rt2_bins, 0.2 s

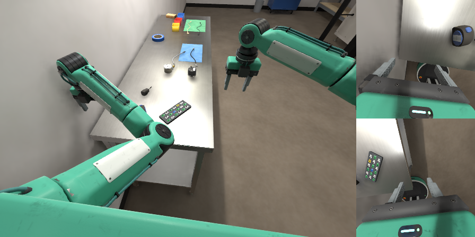R 670 -161 1071, 0 0 -100, 0 -100 0, 62. L 555 413 986, 0 0 -100, 0 -100 0, 110. Camera 133 8 1475, 64 8 -76, 12 -99 0

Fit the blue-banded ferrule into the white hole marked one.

0 132 161 118 127 128 128 203 128 128 128 128 128 128 0
